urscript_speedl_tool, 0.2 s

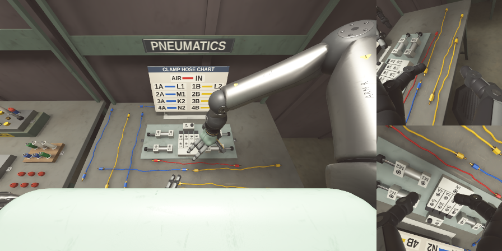R 102 604 262, 0 100 -3, -84 -2 -54, 55, tips 0 -43 142, 23 103 129, 0 29 131, -23 103 129. L -16 599 14, 77 48 42, 25 39 -89, 57, tips 0 45 145, 23 -103 129, 0 -30 147, -23 -103 129. Base. Head 0 57. Camera 819, 0 84 54, 100 0 0

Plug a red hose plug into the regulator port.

speedl(in_tool([0.137, -0.138, 0.139, -0.04, 0.03, -0.91]), a=5) # right
rq_move(178) # right
set_thumb([0.000, 0.029, -0.044]) # right
set_index([0.000, 0.000, 0.000]) # right
set_middle([0.000, -0.029, -0.001]) # right
set_ring([0.000, 0.000, 0.000]) # right
speedl(in_tool([0.000, 0.000, 0.000, 0.00, 0.00, 0.00]), a=5) # left
rq_move(169) # left
set_thumb([0.000, -0.025, 0.001]) # left
set_index([0.000, 0.000, 0.000]) # left
set_middle([0.000, 0.006, 0.000]) # left
set_ring([0.000, 0.000, 0.000]) # left
set_base([0.000, 0.000, 0.00])
set_head([0.00, 0.00])
